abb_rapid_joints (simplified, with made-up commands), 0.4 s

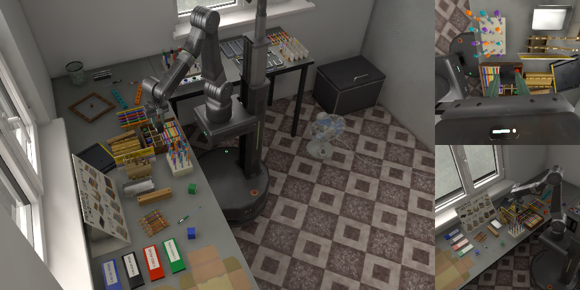R joints -25 17 100 0 62 -66, 428 103 246, 0 0 -100, 100 3 0, 33. Torso joints 415. Base. Camera 735 1463 1514, -28 -63 -72, -90 43 -2
MoveAbsJ [-25.4,17.3,100.4,0.0,62.2,-66.0], v10, fine, tool0;
g_MoveTo 32.6;
Set_torso [414.9];
Set_base [0.0,0.0,0.0];

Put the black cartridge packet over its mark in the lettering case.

MoveAbsJ [-17.3,23.3,107.6,-0.5,49.1,-69.2], v300, fine, tool0;
g_MoveTo 29.8;
Set_base [0.0,0.1,0.0];
